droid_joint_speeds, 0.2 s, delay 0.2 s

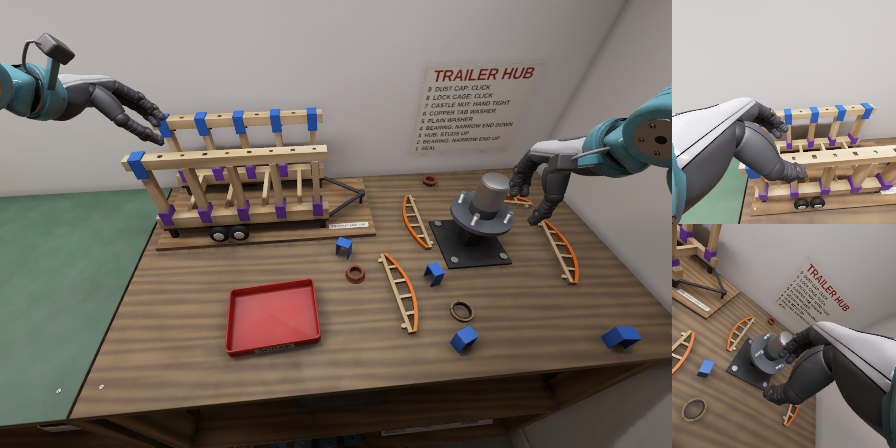R joints 53 47 -28 117 47 -100 38, 502 -281 241, 0 0 -100, 100 0 0, 50, tips 15 14 124, 21 79 126, 4 79 125. L joints 69 66 -47 99 69 -59 66, 588 335 309, 28 -55 -79, -91 -41 -4, 57, tips 15 -11 125, 21 -83 125, 4 -83 125. Torso joints 362. Base. Head 3 46. Camera 130 4 559, 70 4 -72, 5 -100 0

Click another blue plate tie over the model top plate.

[0.00, 0.00, 0.00, 0.00, 0.00, 0.00, 0.00, 0.48, 0.000, 0.000, 0.000, 0.000, 0.000, 0.000, 0.000, 0.000, 0.000, -0.02, -0.69, -0.28, 0.56, -1.12, -0.94, 1.39, 0.40, 0.000, 0.000, 0.000, 0.000, 0.000, 0.000, 0.000, 0.000, 0.000, 0.000, 0.000, 0.000, 0.00, 0.00, 0.00]
